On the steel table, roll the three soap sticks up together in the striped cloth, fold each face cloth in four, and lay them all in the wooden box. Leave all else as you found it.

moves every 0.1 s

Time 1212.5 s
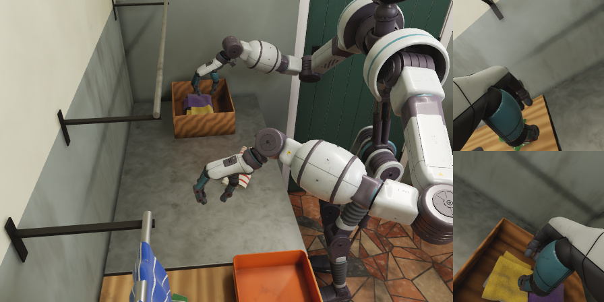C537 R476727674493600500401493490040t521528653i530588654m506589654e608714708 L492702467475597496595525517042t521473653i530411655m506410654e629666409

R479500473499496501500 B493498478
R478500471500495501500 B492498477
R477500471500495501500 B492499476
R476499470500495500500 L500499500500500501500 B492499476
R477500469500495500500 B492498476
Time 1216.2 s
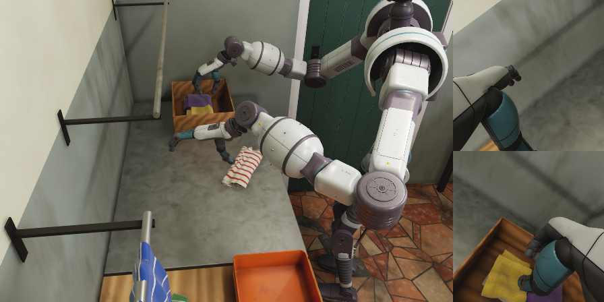C537 R477727676492600499401492491040t521528653i530588654m506589654e613714693 L481702514474597503596526490119t521545630i530340630m505339631e596666421

Lt501493508i500508510m500505506
Lt501484515i500518517m500515514
Lt498477517i500525518m500518516
Lt501478513m500519514
Lt503485507i500513506
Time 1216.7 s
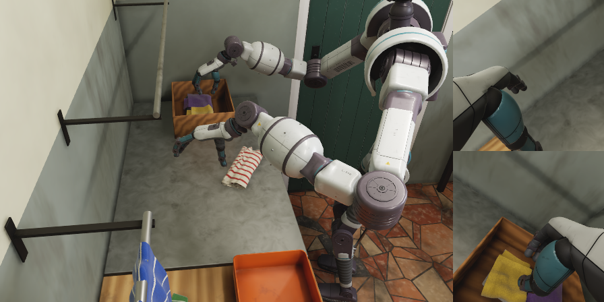C537 R477727676492600499401492491040t521528653i530588654m506589654e613714693 L481702514474597503596526490119t522519650i530366651m506361650e596666421

Lt501492503i500506503m500511506
Lt499497501
hold
hold
R504499494500501500500t500498500i500502500m500502500 L502502504t500494501i500505501m500502500
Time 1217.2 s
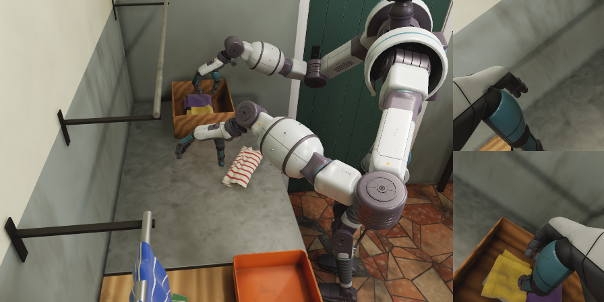C537 R477727676492600499401492492040t521528653i530588654m506589654e613714693 L481702514474597503596526490119t521513652i530370654m506369655e596666421

R509497487500502501500t500495500i500505500m500505500 L505505508500501499500t500490501i500508501m500506500
R514497480500503501500t500492500i500507500m500507500 L508507512500502498500t500488501i500510501m500509500
R517496477500504502500 L510508515500503497500t500489500i500509500m500510500
R519496473500505502500m500503500 L511511517499503497500t500490500i500510500m500510500
R521496471500505501500 L511512518499503497500t500490500i500510500m500510500
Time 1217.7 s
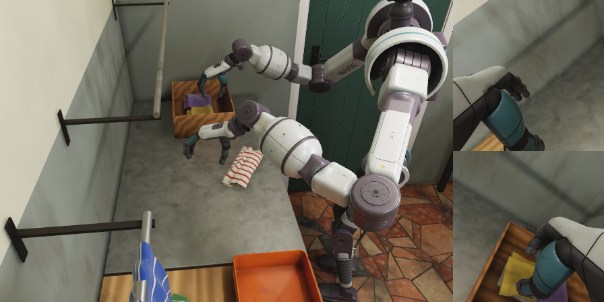C537 R486725664489599500401489499056t521520653i530596654m506596655e618719690 L486707521478598503596522486090t522495653i530387655m506383655e594671423

R523496468500505501500 L513514520500503497500t500490500i500510500m500511500
R524497467500506501500 L514515521500503497500t500489500i500510500m500511500
R525497466500506501500 L514516522500503497500t500490500i500510500m500511500
R525497467500505501500 L514516521499504497500t500497500i500505500m500511500
R525498469500505500500 L514516520499504497500t500498500i500505500m500505500
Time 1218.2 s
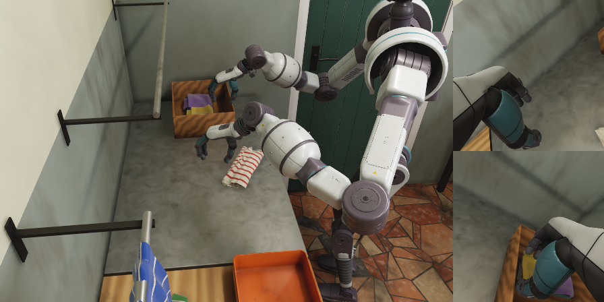C537 R499723647486599501401486509056t521520653i530596654m506596655e624727683 L494715532483599503596517479062t522483653i530401655m506401655e592680428

R524499470500505500500 L514516520500503497500t500498500m500504500
R522500472500505500500 L513517519500503497500t500499500i500502500m500501500
R521501475500504500500 L513517517499503498500t500490499i500507499m500505499
R522505476500504499500 L513518516499504498500t500499500i500501500m500501500
R523510476500504498500 L514520516500504498500
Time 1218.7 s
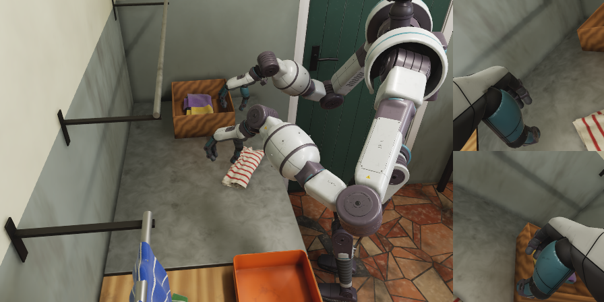C537 R511724633486599502403486517056t521520653i530596654m506596655e629733675 L501724541488599503596513473053t522478653i530406654m506404654e592688433

R524515476500504498500 L515522517500504498500
R525519475500504498500 L515523517500504498500
R526523476500504498500 L515524517499504498500
R525524477499504498500 L515525517499504498500
R524526478499504498500e522510488 L515525516500504498500e503512507
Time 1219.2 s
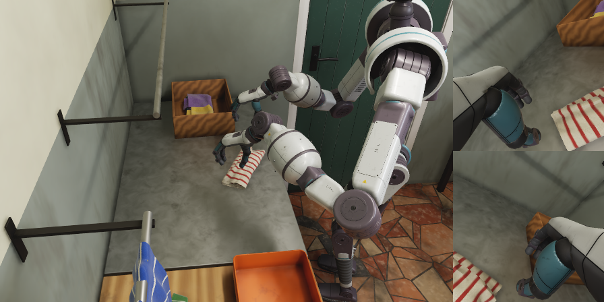C537 R524735620489599502404489525056t521520653i530596654m506596655e639740666 L509736551491600503594509466056t522480653i530404655m506404655e593696438

R523526478500503498500 L514525515500504498500e503511506
R522526480500503498500 L513524513499504499500e504511507
R521526482499503498500 L512522513500503499500
R518523485499503498500 L511517512500503499500
R516522487500502498500 L510517510500503499500
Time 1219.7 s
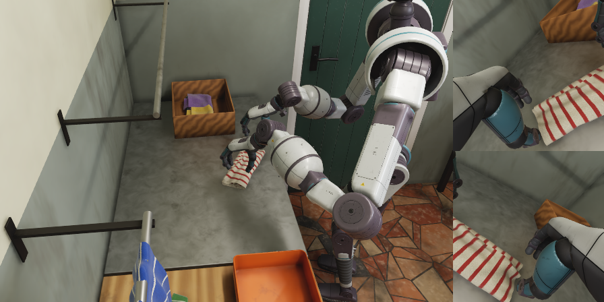C537 R535749611493600502405493530056t521520653i530596654m506596655e650744660 L516747557494600502592507460056t522480653i530404655m506404655e595702441

R512517490500501498500 L507514507500502499500
R508512493500501499500 L505510505500501499500
R504507496 L503505503
L501502501
R500500500
hold
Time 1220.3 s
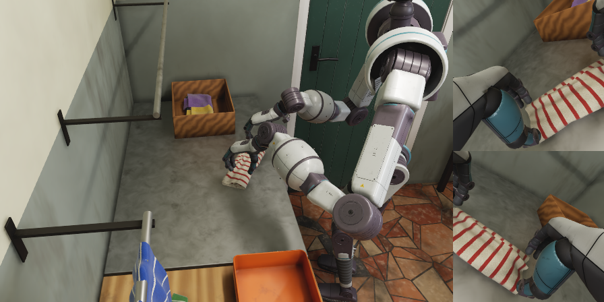C537 R538753608494600502405493531056t521520653i530596654m506596655e654746658 L517751559495600503591506459056t522480653i530404655m506404655e596704443

R500501500 L500501500
R500504500 L500504500
R500507500 L501507500
R500511500 L501511501
R499513499 L501513501
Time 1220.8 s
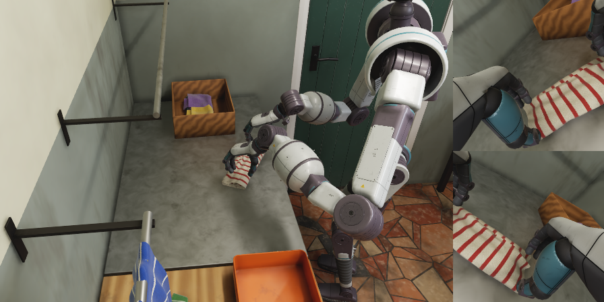C537 R538756608494600502405494531056t521520653i530596654m506596655e656746658 L518755560495600503591506459056t522480653i530404655m506404655e597705443

R499515499 L501515501
R499515500 L500515501
R500515500 L501514501
R500513500 L501513500
R500510500e502500503 L500511499
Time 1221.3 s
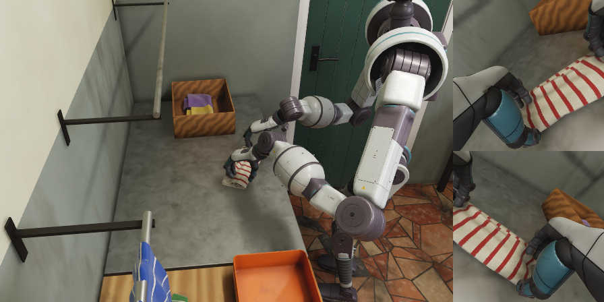C537 R538764608494600502405494531056t521520653i530596654m506596655e659746658 L518762560495600503591506459056t522480653i530404655m506404655e599708445

R500508500 L500509500
R500508500 L500508500
R500507500 L500507500
R500508500 L500508500
R500507500 L500508500
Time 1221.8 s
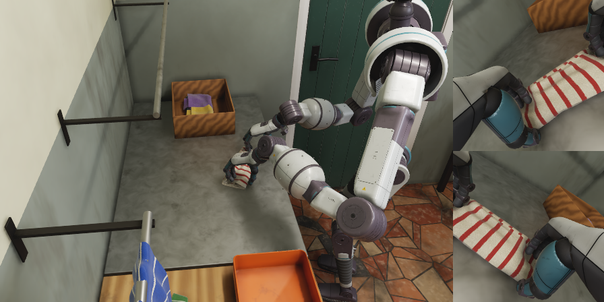C537 R538768608494600502405494531056t521520653i530596654m506596655e660746658 L518766560495600503591506459056t522480653i530404655m506404655e601709445

R500506500 L500507500
R500505500 L500505500
L500504500
R500503500 L500503500
L501503500
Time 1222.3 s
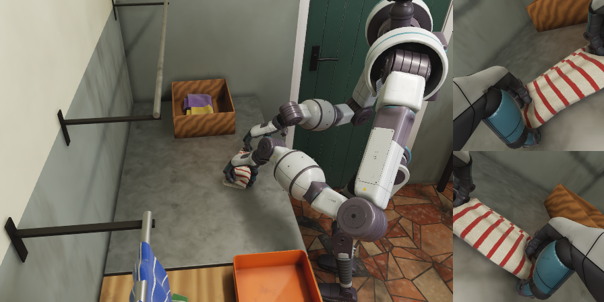C537 R538769608494600502405494531056t521520653i530596654m506596655e660746658 L518768560495600503591506459056t521480653i530404655m506404655e601710446

hold
R500502500500500500500 L500503499i500499500
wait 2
Rt501500500 L500503500
R499503500500500500500t500504500i500497500m500496500 L500504500499500500500t500497500i500504500m500504500
R499504500500500499500t500505500i500495500m500495500 L500504500499500499500t500496500i500505500m500505500
R499505501m500495500 L499505500t500496500i500505500m500505500
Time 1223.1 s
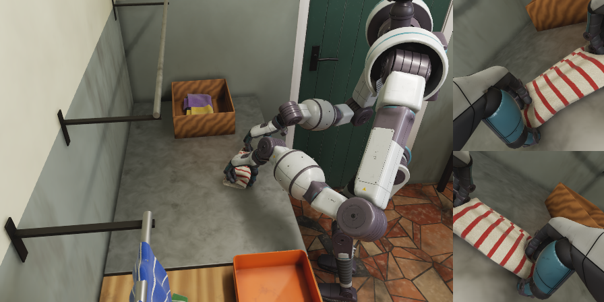C537 R538769607496600501405495531051t521522653i530593654m506593655e660746658 L518768560495600502591505459052t521479653i530406655m506407654e601710446

Ri500496500m500495500 Lt500496500i500505500m500505500
Rt501505500i500496500m500495500 Lt500496500i500505500m500505500
R498504501i500496500m500495500 Li500506500m500505500
Ri500496500m500495500 Lt500495500i500506500m500505500
R497504501t500506500i500496500m500495500 Lt500495500i500506500m500505500
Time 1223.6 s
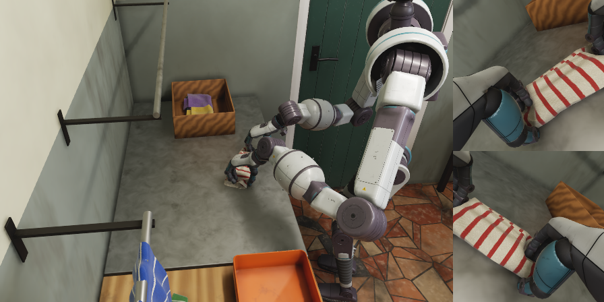C537 R538769608496600501405496531043t521522653i530587654m506585655e660746658 L518768560495600502591505459043t521476653i530412655m506414654e601710446

Ri500496500m500495500 L499505500t500495500i500506500m500505500
Rt501507500i500496500m500495500 L498505500t500495500i500506500m500505500
R497504502t501507500i500496500m500495500 Lt500494500i500506500m500505500
Rt501507500i500496500m500495500 L499505500t500494500i500507500m500504500
R497505501t501508500i500496500m500495500 L499505500t500494499i500507499m500505500
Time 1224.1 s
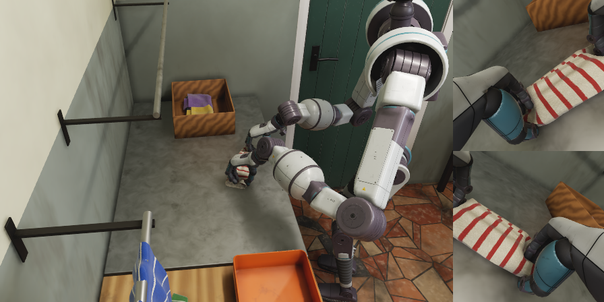C537 R538769608496600501405496531033t521526654i530581654m506577655e659746658 L517768560495600502591506459029t521470654i529419655m506421654e601711446

Rt500508499i500495500m500495500 Lt500494499i500507499m500504500
R497505501t501509499i500495500m500495500 L499505500t500495500i500501499m500504500
Rt501508499i500495500m500495500 Lm500504500
Rt501507500i500495500m500495500 L499505500t500496500m500504500
R498504501t500506500i500495500m500495500 Lt500495500i500498501m500504501
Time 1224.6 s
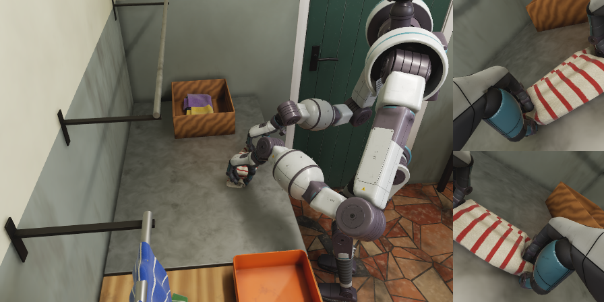C537 R537769608496600501405496531019t521532653i530574655m506569655e659746658 L517768561495600502591505459019t521464653i529423654m506428654e600711447

Rt500507500i500494500m500494500 Lt500494500m500504501
Rt500508500i500494500m500494500 Lt500494500m500504500
Rt500508500i500493500m500494500 L499505500t500494500m500499500
Rt500509499i500493499 Lt500494500
Rt500509499i500492498 Lt500493499
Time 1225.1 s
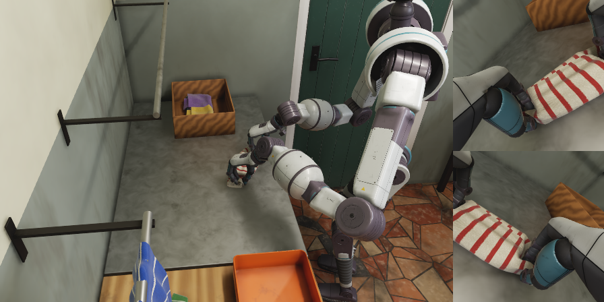C537 R537769608496600501405496531004t521540654i530567655m506561655e659746658 L517768561495600502591505459011t521458654i529423654m506430654e600711447

Rt501509499 Lt500492499
Rt501505499i500496499 Lt500493499
Rt502515495i499491497m500496497 Lt500494499
Rt503526491i499484494m501492496
Rt504534487i499479490m501490494 Lt501489496i500507498m500503499
Lt502478492i500513496m500507497
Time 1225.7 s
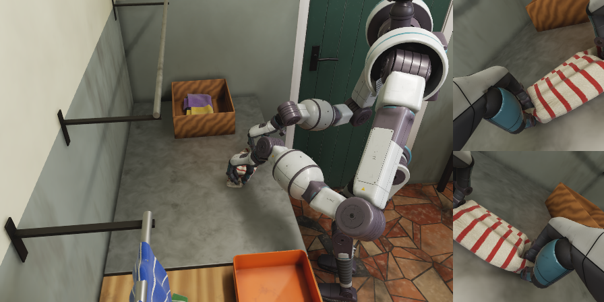C537 R537769608495600501405495531000t521543654i529564655m506559654e659746658 L517768561495600502591505459005t522452653i529423654m506430654e600711447

Lt503471488i500518494m500509496
R499504502i501479491 Li500517494
hold
Lt502474488
R500504501500500499500 Lm501509496
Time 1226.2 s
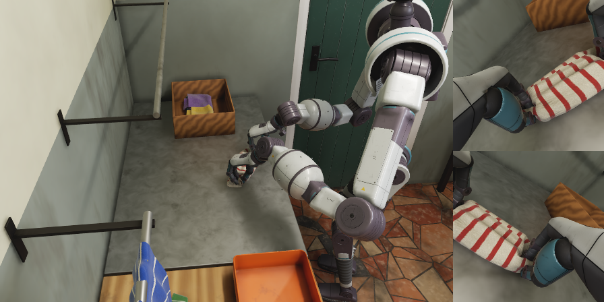C537 R537770608495600501405495532000t522545653i533564655m505558653e659746658 L517768561495600502591506459000t523449653i530425654m506431654e600711447

hold
hold
hold
R499503500 L499503499
R499501500 L499502499e496497499
R499500500 L499500500
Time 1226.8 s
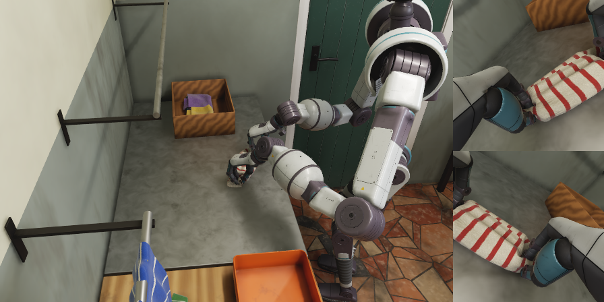C537 R537769608496600501405496532000t523545653i533565655m506558653e659746658 L517768561495600502591505459000t523448652i530425654m506431654e600711447

R499498500 L498498500
R499495501 L498495500
R499493501 L499493500
R499493500 L499493500
R499494500500500501500 L499493501
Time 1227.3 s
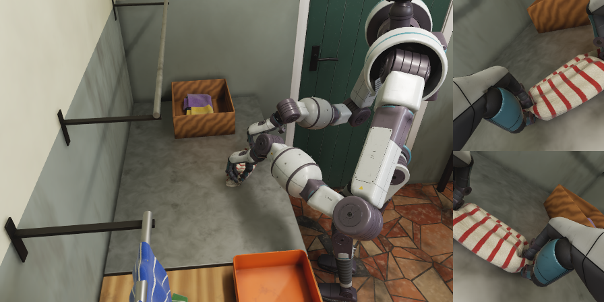C537 R536766608496600501405495532000t522546653i533565655m506557653e657746657 L516765561495600502591505459000t523448652i530425654m506431654e598710446

R498493500 L499493501
R499493500e495498503 L499493501
R499493500 L499493501
R499493501 L499493501
R499493501 L499493501
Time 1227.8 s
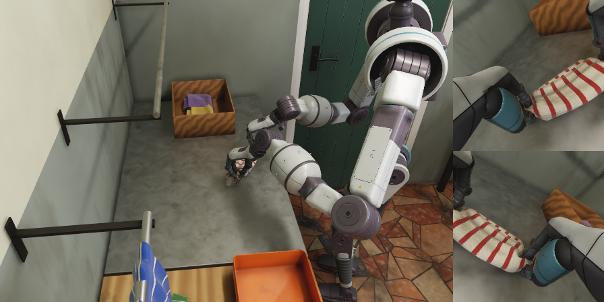C537 R535762608495600501405495532000t522546653i533565655m506557653e655746658 L515761561495600502591505459000t523448652i530425654m506431654e597709447

R498493500 L498492501
R498493500 L498492501
R498491500 L498491501500500501500
R497490501 L497490502
R497490501501500501500 L497490502
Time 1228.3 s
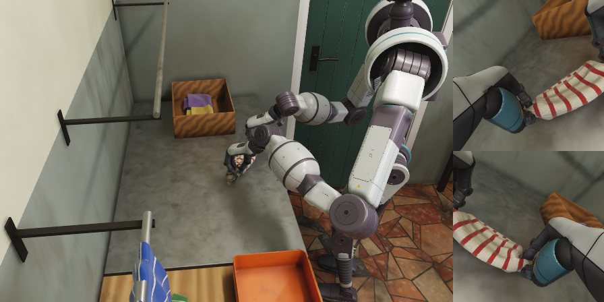C537 R533757609495600502405494532000t522546653i534565655m506557653e652746658 L514755562494600502591506459000t523448652i530425654m506431654e595708447

R497491501 L497491501501500500500
R497491500 L497491501
R497490501 L497491501
R497491501 L497491502
R497492501 L498492502
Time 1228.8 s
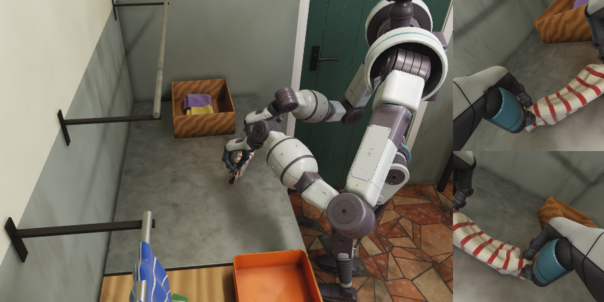C537 R532752609494600502405493532000t522546653i534565655m506557653e649745657 L512751563494600503591506459000t523448652i530425654m506431654e593707447

R498493501 L498493501
R499495501 L498494501
R499496501 L499495501
hold
L500499500500500501500
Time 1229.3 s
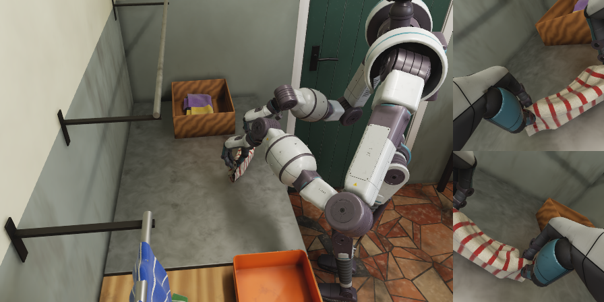C537 R531750609494600502405493532000t522546653i534565655m506557653e647745657 L512748563494600503591506459000t523448652i530425654m506431654e592707448

hold
hold
hold
hold
hold
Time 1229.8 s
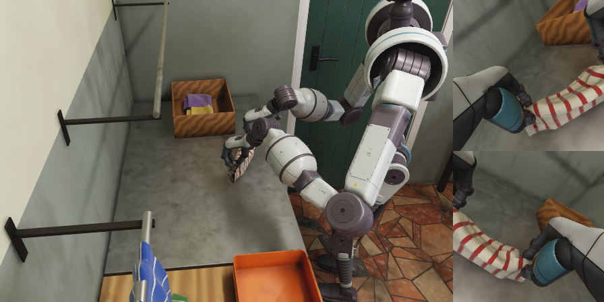C537 R531750609494600502405493532000t522546653i534565655m506557653e647745657 L512748563493600503591507459000t523448652i530425654m506431654e592707448

hold
R500498500500500501500 L500498500
R500496500 L500496500
R501493500 L500493500
R501491500 L501492499
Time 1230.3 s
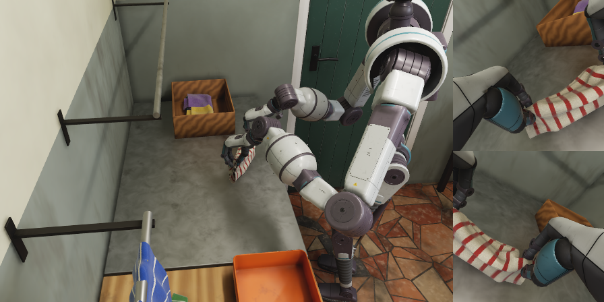C537 R531748609493600502405493532000t522546653i534565655m506557653e647745657 L512746563493600503591507459000t523448652i530425654m506431654e592707448

R500490500 L501490499
R500490500500500501500e495498503 L500490500501500501500
R500490500 L500490500
R501491500 L500491500
R500493500 L500493500
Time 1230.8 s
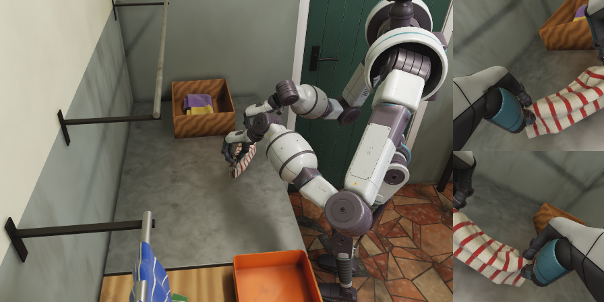C537 R531744609492600502406492532000t522546653i534565655m506557653e645744657 L512742563492600504591508459000t523448652i530425654m506431654e591705447

R500495500 L500495500
R500497500 L500497500
hold
hold
hold
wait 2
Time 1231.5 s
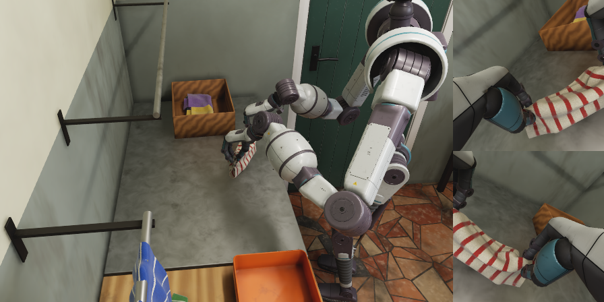C537 R531743609492600502406492532000t522546653i534565655m506557653e644744657 L512741563493600504591508459000t523448652i530425654m506431654e590705447

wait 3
R500498500 L500498500
R499493501500499501500 L499493500500500501500
R498487503 L498487502
R496482505501499502500 L498482504501499502500
R494478506501499502500 L498478506501499502500e491497503
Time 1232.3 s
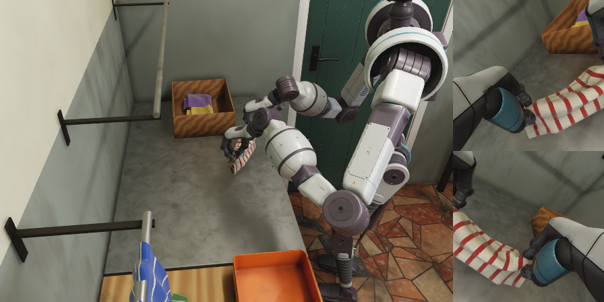C537 R530738611490599503405490531000t522546653i534565655m506557653e642744658 L511736564491599504591510460000t523448652i530425654m506431654e589705447

R493476508501498502500 L497476507501498502500
R492475509501498502500 L495475508501498502500
R492477511501498502500 L496477509501498502500
R491477512500497502500e485492511 L495477510500498502500
R489479514500497501500e485491513 L495479513500497501500
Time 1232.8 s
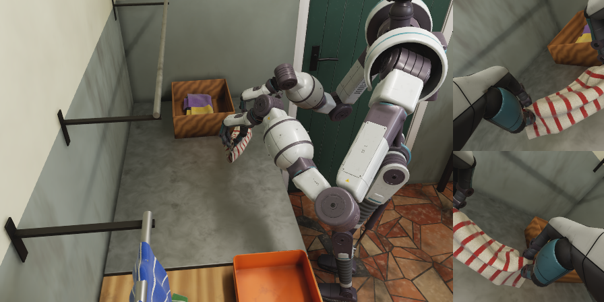C537 R525726615486599504405486527000t522547653i534565655m506557653e635741661 L509724568487599505592514463000t523448652i530425654m506431654e583705452

R487479517501497501500 L493479516500497501500
R486480520501496501500 L493480518501496501500
R485481522501496501500 L493481519501496501500
R485483523500496501500 L493483520500496501500
R485485523500496501500 L493485521500496502500
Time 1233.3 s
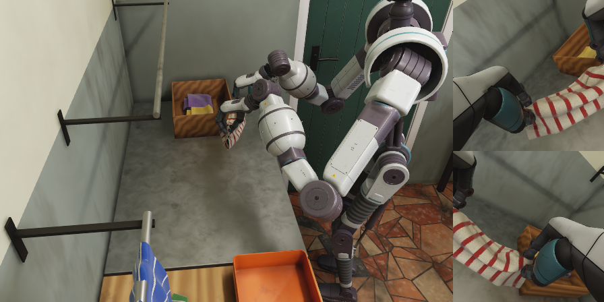C537 R518716626485599504403484520000t522547653i534565655m506557653e627735669 L505714578485599505594516470000t523448652i530425654m506431654e574709465

R486488523501496501500 L494489521500496501500
R487490522501497501500 L494491521500497501500
R488493523501497501500 L494493522500497501500
R487494524501496501500 L495494523500497501500
R487494525500496501500 L495494524500497501500
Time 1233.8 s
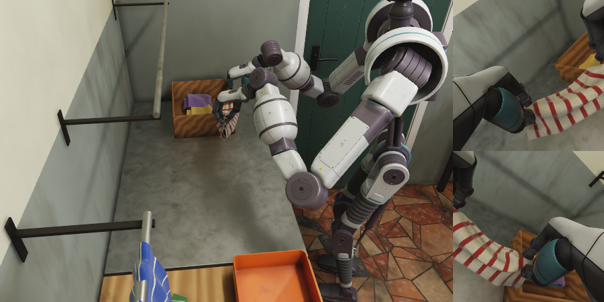C537 R510711638483598505402482513000t522547653i534565655m506557653e625731677 L502709589483598505595518476000t523448652i530425654m506431654e566713481

R488495525500497501500 L495495524500497501500
R489496523500497501500 L496496522500497501500e488501525
R490496520 L496496519500497501500
R492497516501498501500 L497497515
R495498511 L498498511
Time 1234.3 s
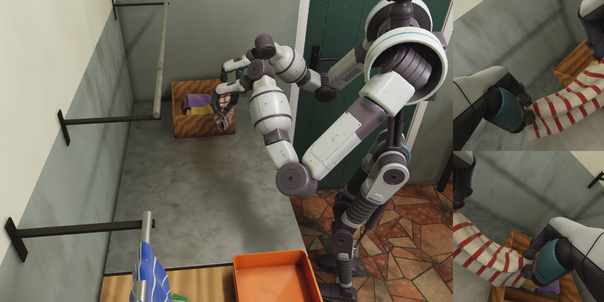C537 R504709649482598505402482509000t522547653i534565655m506557653e624727683 L499708600482598504596519480000t523448652i530425654m506431654e560714493

R498499506e501497507 L499499505500499500500
hold
hold
hold
hold
